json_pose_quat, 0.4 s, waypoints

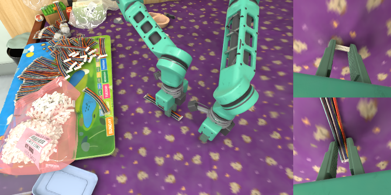R 411 -93 -1, 0 0 -100, -65 76 0, 21. L 525 3 2, -10 -9 -99, -64 77 0, 28. Camera 848 -209 643, -63 5 -78, 13 99 -4
{"right": {"position": [0.411, -0.093, -0.001], "rotation": [0.001, 0.344, -0.939, 0.000], "gripper": 0.021}, "left": {"position": [0.525, 0.003, 0.002], "rotation": [0.063, 0.341, -0.938, 0.024], "gripper": 0.028}}

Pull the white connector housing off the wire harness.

{"right": {"gripper": 0.037}, "left": {"gripper": 0.043}}
